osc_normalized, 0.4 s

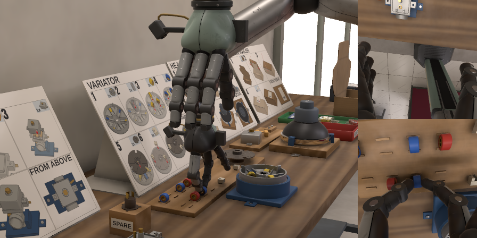R 580 -114 898, 0 -6 -100, -2 -100 6, 9, tips 0 -14 145, 23 102 129, 0 13 147, -23 102 129. L 414 255 1152, 0 0 -100, 0 -100 0, 126, tips 0 76 145, 23 -74 147, 0 -74 147, -23 -74 147. Base. Camera 110 1018 1309, 41 -89 -21, -91 -42 0

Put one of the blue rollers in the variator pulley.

[-0.006, 0.000, 0.028, 0.000, 0.000, 0.000, 1.00, 0.000, 0.010, -0.016, 0.000, -0.038, 0.032, 0.000, -0.025, -0.020, 0.000, -0.038, 0.032, 0.000, 0.000, 0.000, 0.000, 0.000, 0.000, -1.00, 0.000, 0.000, 0.000, 0.000, 0.000, 0.000, 0.000, 0.000, 0.000, 0.000, 0.000, 0.000, 0.000, 0.000, 0.000]
